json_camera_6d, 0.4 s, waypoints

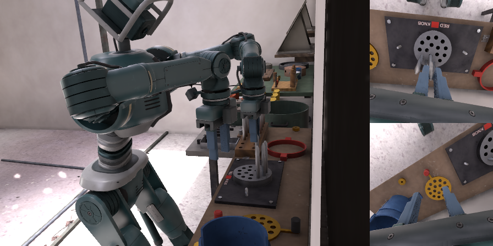R 84 67 894, 9 95 30, 58 -29 76, 44. L 208 41 1100, 9 95 31, 44 -32 84, 11. Base. Camera 540, -8 -95 -30
{"right": {"position": [0.084, 0.067, 0.894], "rotation": [-0.807, -0.105, 0.581, 0.583, -0.295, 0.757], "gripper": 0.044}, "left": {"position": [0.208, 0.041, 1.100], "rotation": [-0.893, -0.063, 0.446, 0.441, -0.317, 0.840], "gripper": 0.011}, "base": [0.000, 0.000, 0.000]}

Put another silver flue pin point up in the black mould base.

{"right": {"position": [0.084, 0.067, 0.894], "rotation": [-0.807, -0.105, 0.581, 0.583, -0.295, 0.757], "gripper": 0.044}, "left": {"position": [0.209, 0.051, 1.103], "rotation": [-0.893, -0.063, 0.446, 0.442, -0.317, 0.840], "gripper": 0.000}, "base": [0.000, 0.000, 0.000]}
